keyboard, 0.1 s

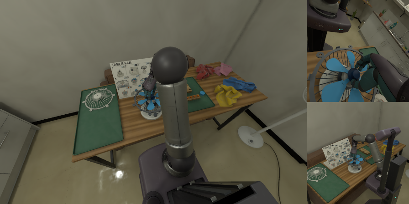R -14 520 461, 0 100 0, -54 0 -84, 36, tips 15 22 125, 23 72 125, 6 72 125, -10 40 66, -21 39 59. Base. Camera 707, 0 79 62, 100 0 0

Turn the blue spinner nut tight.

> a1 f1 w1 x6 thumb 0 5 0 index 0 -4 0 middle 0 -5 0
